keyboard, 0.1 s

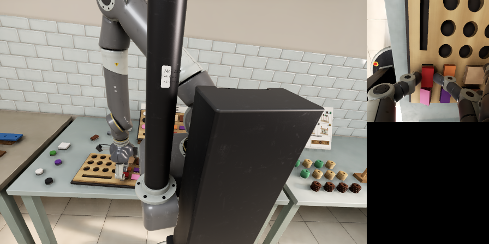R -202 639 633, 0 100 5, 0 -5 100, 21, tips 0 -24 176, 30 111 168, 0 20 178, -30 111 168. Base. Camera 689, 5 48 88, 99 -11 0

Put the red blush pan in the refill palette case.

> f1 x15
